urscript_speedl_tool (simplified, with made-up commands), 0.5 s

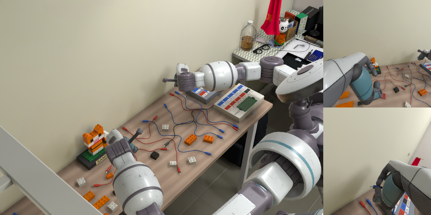R 65 1432 1752, -17 90 41, 20 -38 91, 0, tips 24 45 133, 27 70 136, 8 56 78. L -148 1281 1153, 38 82 43, 74 0 -67, 8, tips 25 -38 133, 26 -78 135, 9 -54 93. Camera 1560, -1 68 73, 100 1 0

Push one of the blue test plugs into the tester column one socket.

right: speedl(in_tool([-0.052, 0.044, -0.060, -0.09, -0.32, -0.61]), a=5)
right: rq_move(255)
right: set_thumb([0.000, 0.000, 0.000])
right: set_index([0.000, 0.000, 0.000])
right: set_middle([0.000, 0.000, 0.000])
left: speedl(in_tool([0.000, 0.000, 0.000, 0.00, 0.00, 0.00]), a=5)
left: rq_move(237)
left: set_thumb([0.000, 0.000, 0.000])
left: set_index([0.000, 0.000, 0.000])
left: set_middle([0.000, 0.000, 0.000])
